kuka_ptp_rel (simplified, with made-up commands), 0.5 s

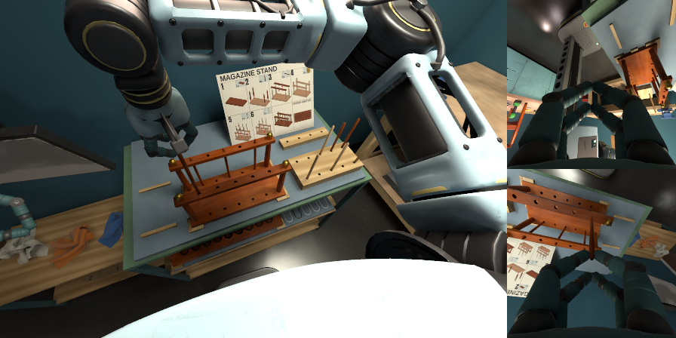R joints 106 10 -82 99 94 -92 -19, 405 66 1188, 23 9 -97, -32 95 1, 4, tips 19 -10 131, 19 11 131, -19 6 130, -19 -6 130. L joints 118 88 -118 96 -54 103 -18, 347 383 1103, -30 -53 -79, 87 -50 0, 0, tips 19 8 130, 19 -5 130, -19 -7 130, -19 6 130. Torso joints 786. Base. Head -16 57. Camera 121 -17 1473, 53 -16 -84, -28 -96 0

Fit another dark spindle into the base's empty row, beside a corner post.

R: PTP_REL {A1 -4.54, A2 -0.22, A3 -5.00, A4 3.13, A5 -5.80, A6 4.17, A7 2.70}
R: GRIP(0.0)
